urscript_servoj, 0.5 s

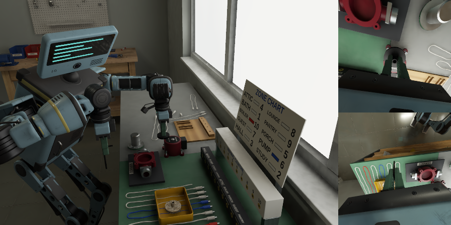R joints 139 54 -85 108 -74 105 -158, 468 -274 225, -1 0 -100, -57 82 0, 4. L joints 120 25 -79 92 88 -100 96, 538 97 122, 1 0 -100, -49 87 -1, 14. Torso joints 348. Base. Camera 997 -986 737, -33 85 -40, 94 35 -4
servoj([2.4201, 0.9455, -1.4846, 1.8911, -1.2856, 1.8305, -2.7629]) # right
rq_move(245) # right
servoj([2.0858, 0.4286, -1.3793, 1.5974, 1.5421, -1.7444, 1.6727]) # left
rq_move(222) # left
set_torso([0.348])
set_base([0.000, 0.000, 0.0000])

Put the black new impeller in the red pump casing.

rq_move(254) # right
servoj([2.0872, 0.1355, -1.3802, 1.4771, 1.5186, -1.7465, 1.8431]) # left
rq_move(233) # left
